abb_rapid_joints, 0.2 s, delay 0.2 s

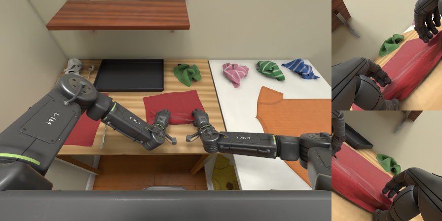R joints 43 46 -97 108 -28 -62 110, 476 -145 872, 42 9 -90, 91 0 42, 31, tips 13 19 104, 18 62 105, 3 63 105, -11 60 102, -23 62 92. L joints 74 11 -136 100 -8 -72 132, 471 -9 872, 37 -14 -92, -90 20 -40, 31, tips 13 -19 104, 17 -61 105, 4 -64 105, -11 -61 102, -23 -63 92. Torso joints 847. Base. Head 0 57. Camera 124 -1 1503, 54 0 -84, 0 -100 0
T_ROB_R: MoveAbsJ [42.8,46.3,-96.7,107.5,-28.0,-61.7,110.5], vmax, fine, tool0;
T_ROB_R: g_MoveTo 31.1;
T_ROB_R: Set_thumb [13.1,18.7,104.1];
T_ROB_R: Set_index [17.9,61.6,105.2];
T_ROB_R: Set_middle [3.1,63.1,104.8];
T_ROB_R: Set_ring [-10.6,60.3,102.2];
T_ROB_R: Set_little [-22.9,62.1,92.0];
T_ROB_L: MoveAbsJ [74.2,11.1,-136.2,99.7,-7.6,-72.2,132.3], vmax, fine, tool0;
T_ROB_L: g_MoveTo 31.0;
T_ROB_L: Set_thumb [13.1,-19.1,103.7];
T_ROB_L: Set_index [17.4,-60.9,104.8];
T_ROB_L: Set_middle [3.6,-64.4,104.8];
T_ROB_L: Set_ring [-10.5,-61.4,102.1];
T_ROB_L: Set_little [-23.4,-63.2,91.8];
Set_torso [846.8];
Set_base [0.0,0.0,0.0];
Set_head [0.0,57.2];

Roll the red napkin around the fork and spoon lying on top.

T_ROB_R: MoveAbsJ [42.9,45.8,-96.5,106.2,-28.0,-60.8,110.8], vmax, fine, tool0;
T_ROB_R: g_MoveTo 5.6;
T_ROB_R: Set_thumb [13.4,29.9,101.2];
T_ROB_R: Set_index [17.4,53.1,103.8];
T_ROB_R: Set_middle [3.1,57.1,104.0];
T_ROB_R: Set_ring [-10.6,56.9,102.3];
T_ROB_R: Set_little [-23.0,58.6,92.0];
T_ROB_L: MoveAbsJ [71.7,13.4,-133.0,98.5,-9.4,-70.7,129.2], vmax, fine, tool0;
T_ROB_L: g_MoveTo 26.8;
T_ROB_L: Set_thumb [12.6,-23.2,103.7];
T_ROB_L: Set_index [17.4,-56.9,104.9];
T_ROB_L: Set_middle [3.1,-60.0,105.0];
T_ROB_L: Set_ring [-10.5,-55.5,102.1];
T_ROB_L: Set_little [-23.5,-57.1,91.8];
Set_base [-0.1,0.0,0.0];
